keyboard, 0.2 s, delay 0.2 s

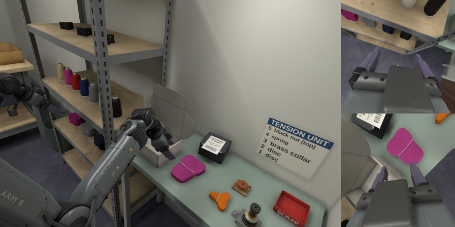R 47 528 603, 51 83 23, 12 20 -97, 63. L -509 483 780, 35 78 52, 83 -1 -55, 94. Base. Camera 1440, 4 51 86, 100 -9 0

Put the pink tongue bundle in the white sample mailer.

R> d6 s6 i3 e12 j3 z9
